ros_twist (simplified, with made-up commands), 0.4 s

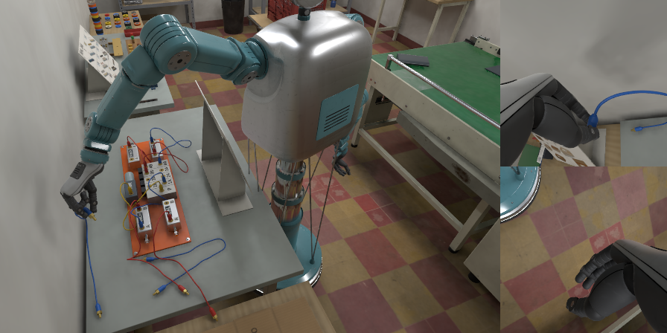R -22 -415 603, -68 -22 -70, 73 -11 -67, 25, tips 15 27 124, 21 67 125, 4 67 126. L 1 763 1126, -20 4 -98, 29 -95 -10, 3, tips 15 -33 125, 16 -57 126, 7 -45 63. Base. Camera -698 800 1795, 57 -48 -67, -63 -78 2

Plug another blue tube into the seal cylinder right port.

right_twist: {linear: {x: 0.000, y: 0.000, z: 0.000}, angular: {x: 0.00, y: 0.00, z: 0.00}}
right_gripper: {position: 0.025}
right_thumb: {thumb_x: 0.000, thumb_y: 0.000, thumb_z: 0.000}
right_index: {index_x: 0.000, index_y: 0.000, index_z: 0.000}
right_middle: {middle_x: 0.000, middle_y: 0.000, middle_z: 0.000}
left_twist: {linear: {x: 0.000, y: 0.000, z: 0.000}, angular: {x: 0.00, y: 0.00, z: 0.00}}
left_gripper: {position: 0.000}
left_thumb: {thumb_x: -0.002, thumb_y: 0.000, thumb_z: -0.001}
left_index: {index_x: 0.000, index_y: 0.000, index_z: 0.000}
left_middle: {middle_x: 0.000, middle_y: 0.000, middle_z: 0.000}
cmd_vel: {linear: {x: 0.000, y: 0.000}, angular: {z: 0.000}}
